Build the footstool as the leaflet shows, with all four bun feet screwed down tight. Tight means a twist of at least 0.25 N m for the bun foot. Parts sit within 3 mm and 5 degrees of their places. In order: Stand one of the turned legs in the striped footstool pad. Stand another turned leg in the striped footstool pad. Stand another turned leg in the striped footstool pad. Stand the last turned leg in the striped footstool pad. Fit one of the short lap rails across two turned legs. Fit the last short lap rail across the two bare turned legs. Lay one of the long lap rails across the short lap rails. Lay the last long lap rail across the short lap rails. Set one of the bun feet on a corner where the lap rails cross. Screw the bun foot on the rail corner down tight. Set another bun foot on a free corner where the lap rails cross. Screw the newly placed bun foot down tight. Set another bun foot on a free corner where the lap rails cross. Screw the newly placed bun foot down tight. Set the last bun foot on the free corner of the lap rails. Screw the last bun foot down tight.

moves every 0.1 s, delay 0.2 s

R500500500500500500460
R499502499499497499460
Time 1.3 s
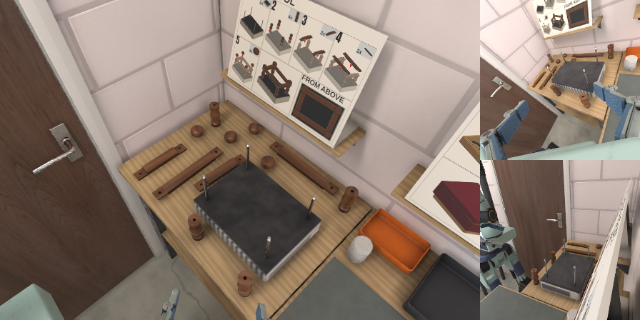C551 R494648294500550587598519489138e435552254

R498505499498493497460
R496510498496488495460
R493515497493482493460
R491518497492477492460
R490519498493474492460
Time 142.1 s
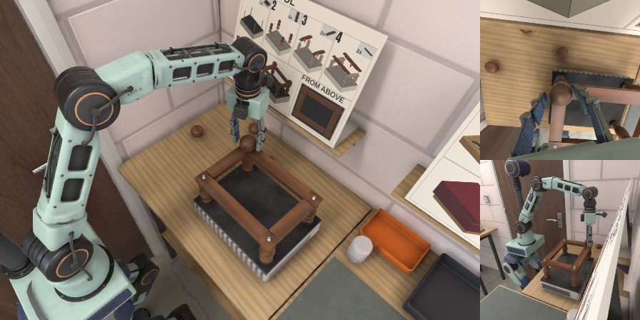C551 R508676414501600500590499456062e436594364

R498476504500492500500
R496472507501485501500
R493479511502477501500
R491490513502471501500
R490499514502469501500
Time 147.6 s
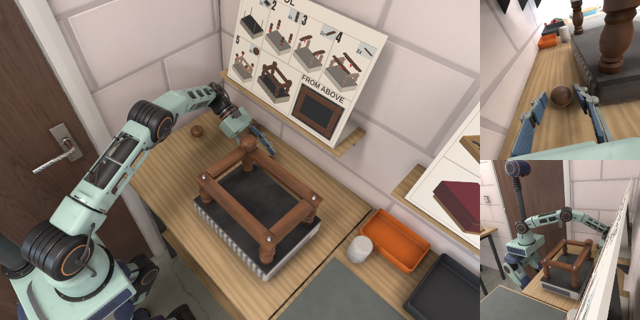C551 R524721433565548441432500426062e446649404

R501502499
hold
hold
R500500500500500501460
R500500500500500501460
R500499500500500500460
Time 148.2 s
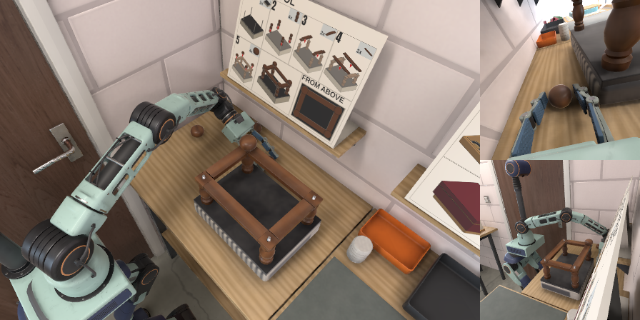C551 R525724432565548441433500426062e447649403

R500500500500500500460
R500500500500500500490
R500500500500500500490
R499496501500500500490
R498488501500499500500
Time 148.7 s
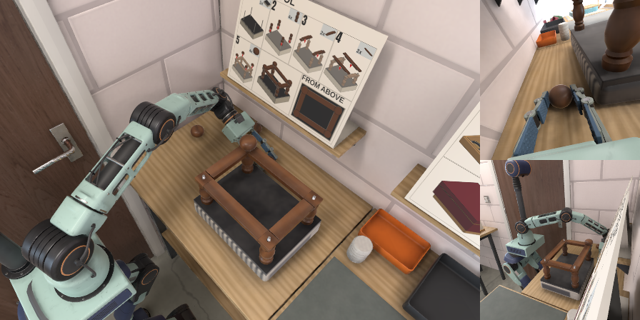C551 R525724432564549441432500426050e447649403

R494480502500498500500e498480494
R489473504500497499500
R485467505501496499500
R481462507501494500500
R479460506500494500500
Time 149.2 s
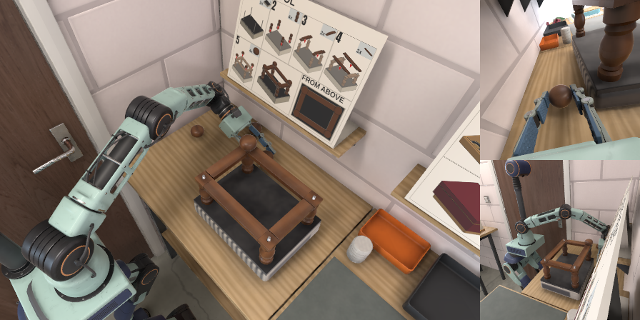C551 R522714434567548444436501423050e444637401

R480462504500496500500
R483465502500497501500
R485466501500497501500
R486466499500498500500
R486465496500498500500
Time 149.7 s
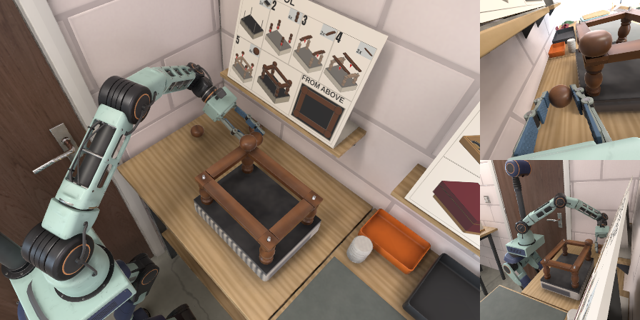C551 R512693436572549452444502417050e436619394

R488466493
R489467490500499501500
R492470486e496479481
R494472481499501500500
R497473474499502500500
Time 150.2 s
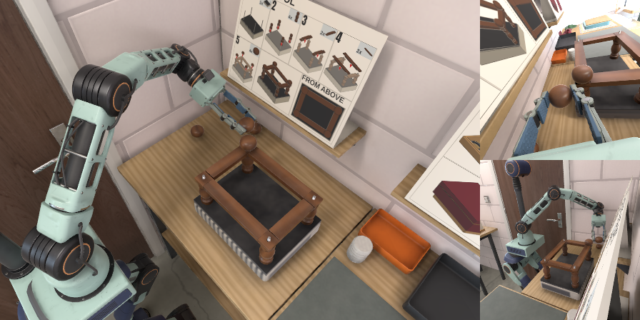C551 R505675433574550455447502415050e431606385

R498473467499503500500
R501476458499503500500
R504483453499504500500
R506489450499504500500
R508494449499504500500
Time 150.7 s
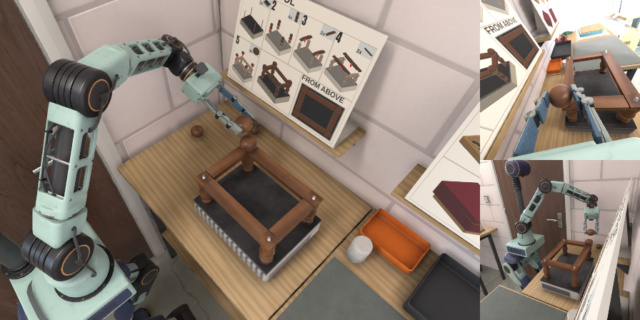C551 R503661415572549452444501417050e426593369

R509497447499505500500
R509500449499505500500
R510503450499504500500
R511506449499504500500
R511507450500503500500
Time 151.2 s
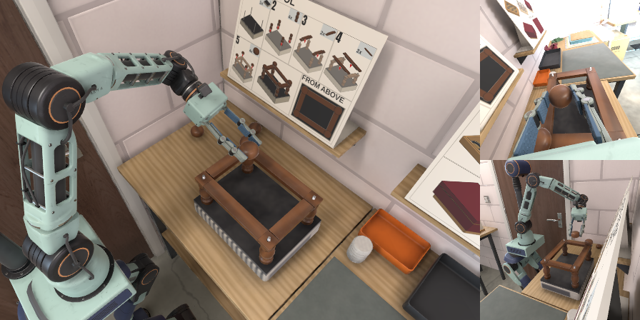C551 R508659386569548445438500422050e422586354

R512508449500503500500
R513509449500504500500
R514511451500503500500
R513512455500503501500
R512514459501503501500
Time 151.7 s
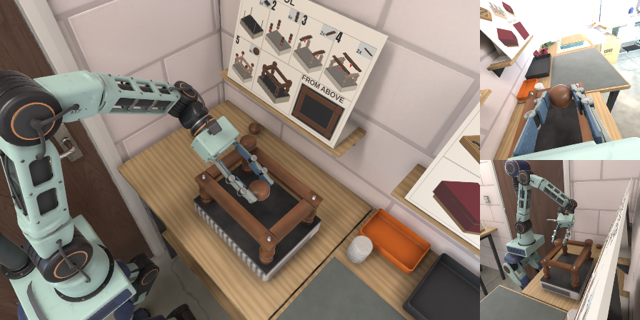C551 R514664358565548441433500426050e419583344

R510515468
R506515480
R502511491
R501505498500501500500
hold
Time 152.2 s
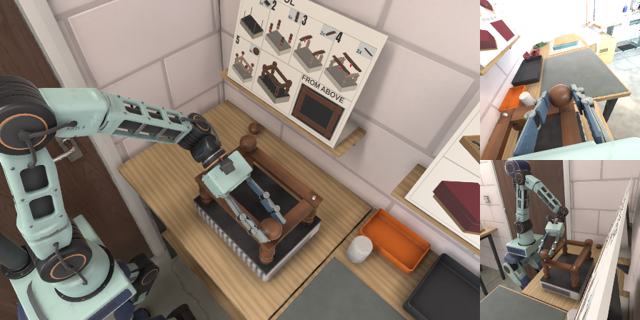C551 R519672341563549440431500428050e421583342

R500500500500500500500
hold
hold
R499500500
R497502500500501499500
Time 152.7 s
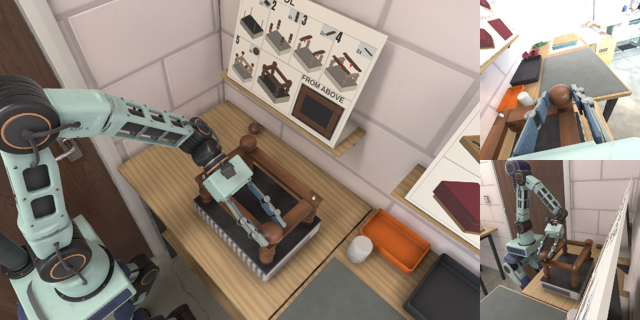C551 R519672340563549439431500428050e421583342

R497504500500501498500
R499505500499500499500
R500504499
R500504500
R499505500
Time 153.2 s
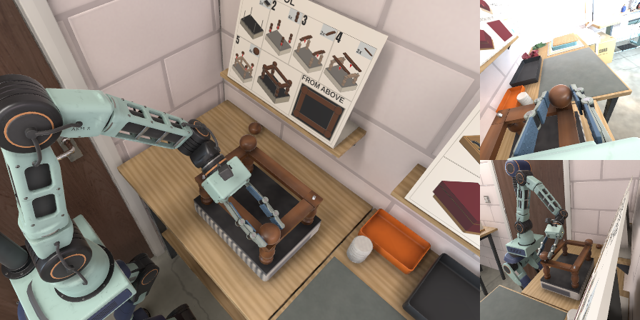C551 R519674340563547439430500428050e422583343

R500505500
R500504500
hold
hold
R500501500500500500515
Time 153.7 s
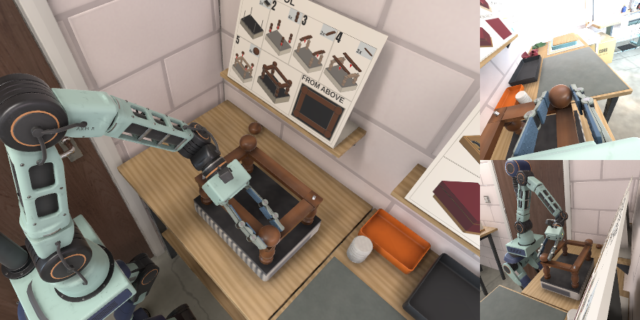C551 R519676340563547438430500428050e423584344

R500501500500500500514
R500500500
hold
R500499500501500500500
R500499500502500502500
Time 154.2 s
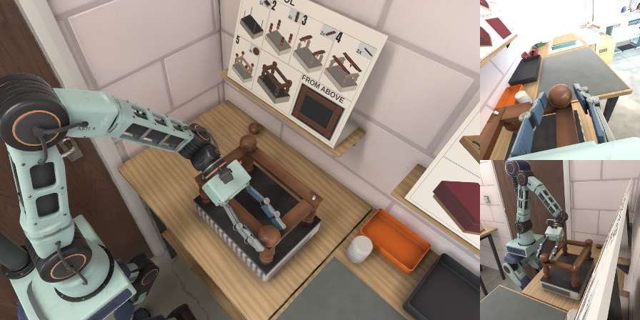C551 R519676340563547438430500428064e423584344

R500498500504499505500
R501497499508498509500
R501496498511497513500
R501496498513495515500
R500496499514495517500
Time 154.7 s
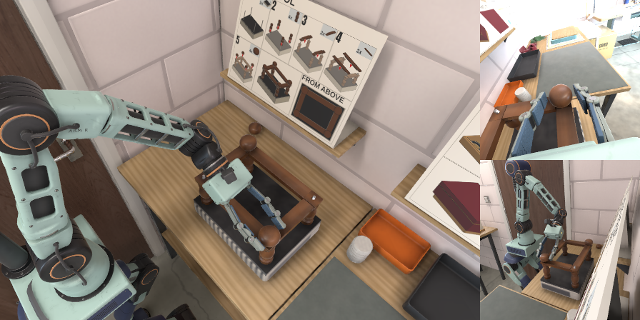C551 R519675340559559445432500427064e418582338

R500497499514495517500
R501498499513494517500
R501499499513494518500
R501501499513494519500
R502502499513494519500
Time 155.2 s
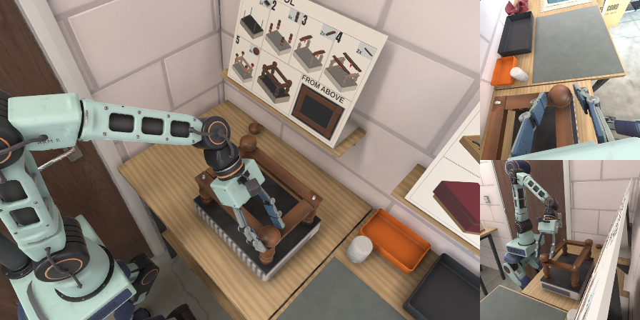C551 R519673339541586469439500420064e415581332

R501502500513494519500
R501503500511494517500
R501503500510495516500
R501503500507496513500
R501502500505497508500
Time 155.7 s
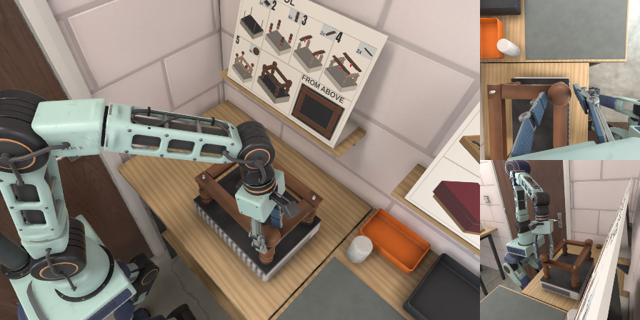C551 R520674339511599493449500414064e430584333

R500501501503499504500
hold
hold
R499500500
R499500500499501500460
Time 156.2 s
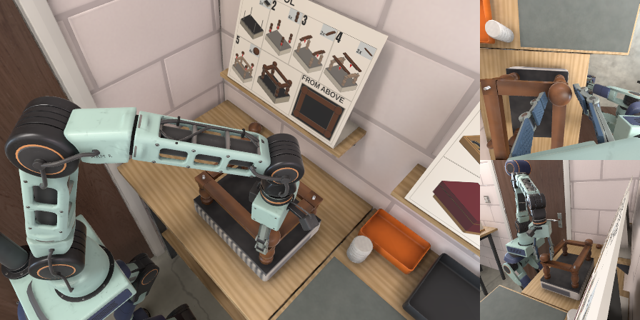C551 R520675339500600500452500412064e435586333

R500500500499511499460
R500500500499523498460
R500499500499537499460
R499499500499549500490
R499499500499554500490
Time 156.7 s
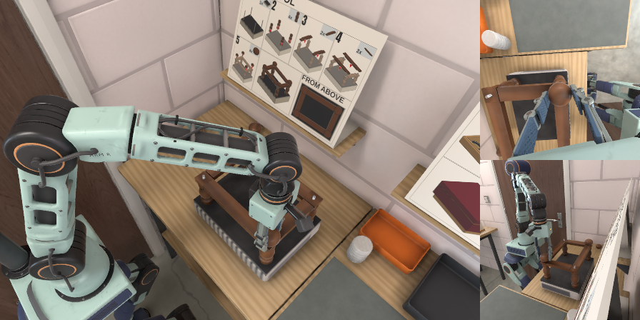C551 R520675339502600499432500427049e434585334

R499499500499555500490
R499499500499555500500
R499499500499555500500
R498499500499555500500
R498499500500556500500
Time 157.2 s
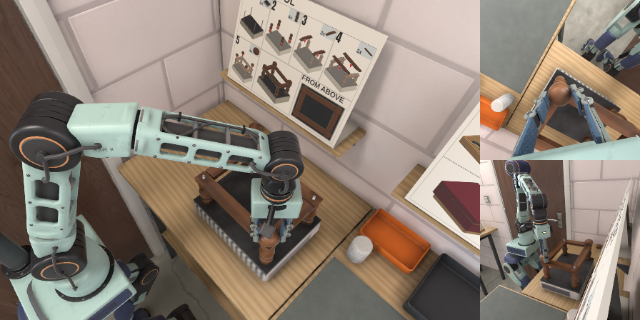C551 R520675339500600498402500520049e435586337

R498499500500556500500
R498499500499555500500
R497499500499555500500
R497499501499556500500
R497499501499555500500
